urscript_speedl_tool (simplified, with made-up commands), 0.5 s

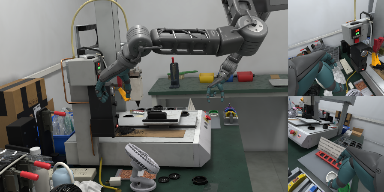R 377 527 1922, -1 94 -35, -100 -3 -5, 41, tips 15 9 124, 15 85 126, 6 43 74, -10 40 66. L -111 261 1107, 5 94 33, 99 0 -16, 60, tips 15 -9 125, 21 -84 125, 5 -84 125, -13 -85 122. Base. Camera 629, -2 24 97, 100 7 0

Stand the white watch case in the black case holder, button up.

right: speedl(in_tool([-0.044, 0.010, 0.092, -0.12, 0.15, 0.39]), a=5)
right: rq_move(146)
right: set_thumb([0.000, 0.000, 0.000])
right: set_index([0.000, 0.000, 0.000])
right: set_middle([0.000, 0.000, 0.000])
right: set_ring([0.000, 0.000, 0.000])
left: speedl(in_tool([0.000, 0.000, 0.000, 0.00, 0.00, 0.00]), a=5)
left: rq_move(96)
left: set_thumb([0.000, 0.000, 0.000])
left: set_index([0.000, 0.000, 0.000])
left: set_middle([0.000, 0.000, 0.000])
left: set_ring([0.000, 0.000, 0.000])
set_base([0.000, 0.000, 0.000])
